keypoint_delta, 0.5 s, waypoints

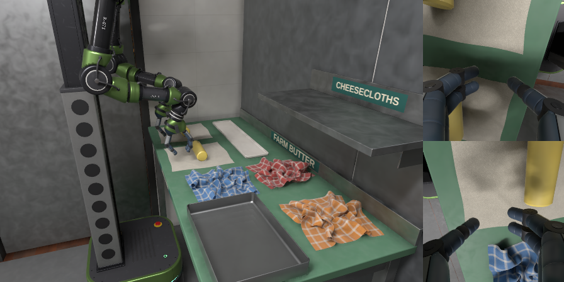R -137 518 1140, 16 98 9, 94 -18 30, 39, tips 0 -28 145, 12 28 146, -12 28 146. L -217 518 1359, 17 98 3, -93 17 -31, 38, tips 0 28 145, 12 -28 147, -12 -27 146. Base. Camera 1393, 0 39 92, 100 1 0

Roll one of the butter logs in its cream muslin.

R496531481479496486467512482t500503501i500496500m500496500 L519531437478496498467511494t500497501i500504500m500504500 B500500500
